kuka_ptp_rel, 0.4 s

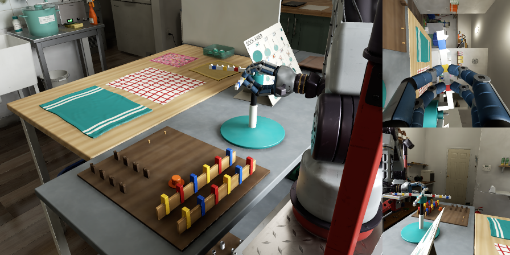R joints 65 41 133 -81 -89 5, 629 -282 1115, 96 27 0, -1 1 100, 6, tips 18 -12 146, 18 10 146, -18 14 146, -18 -8 145. Torso joints 511. Base. Camera 79 568 1499, 60 -63 -49, -74 -67 -4

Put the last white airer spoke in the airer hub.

PTP_REL {A1 0.08, A2 1.57, A3 -0.46, A4 -0.06, A5 -0.17, A6 -1.09}
GRIP(0.0)
SET_thumb({thumb_x 0.4, thumb_y 1.4, thumb_z -1.2})
SET_index({index_x 0.0, index_y -0.9, index_z -0.2})
SET_middle({middle_x 0.0, middle_y -2.9, middle_z -2.1})
SET_ring({ring_x 0.0, ring_y -0.4, ring_z 1.0})
